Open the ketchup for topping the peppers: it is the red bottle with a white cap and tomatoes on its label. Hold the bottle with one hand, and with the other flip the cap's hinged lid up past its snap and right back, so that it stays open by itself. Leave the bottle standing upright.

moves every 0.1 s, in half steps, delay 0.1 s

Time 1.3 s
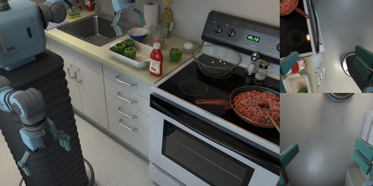C537 R428662378500600500566500575120e385623416 L492617520531591474421510439120e441559585

hold
L499500496498500501500
L497502486491498503500
L494506466479494507500
L489508445464490513500
L486504424450486520500
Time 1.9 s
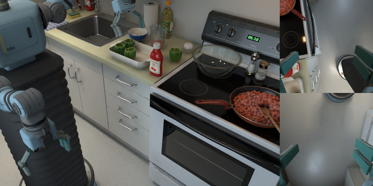C537 R428662378500600500566500575120e385623416 L491618515529589466423500436120e442560585

L484496408435480527500
L485482399424474538500
L488464396411466549500
L500446406404460558500
L518430426395452568500
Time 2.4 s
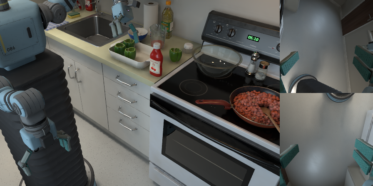C537 R428662378500600500566500575120e385623416 L488613490519559422451437440120e448569587

L543424455392448577500
L566428489388444585500
L593446528387438594500
L609480567390434595500e512602515
L611520603393432594500e505600507
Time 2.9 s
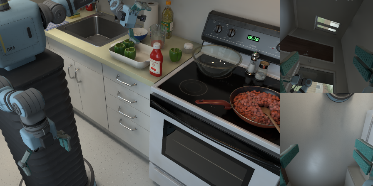C537 R428662378500600500566500575120e385623416 L505597486549493413532409525120e454592592

L602562629397428592500e498598507
L584602652400422589500e488592502
L550638658412420580500
L516652656424418574500
L483660648439420567500
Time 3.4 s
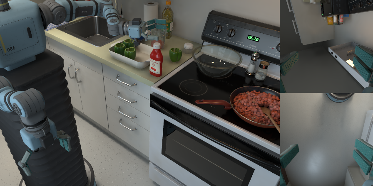C537 R428662378500600500566500575120e385623416 L525621521597498474526501597120e453616594

L456672645456420560500
L433686645479420559500
L421680635503432556500
L420658616518450551500
L431622591524466542500
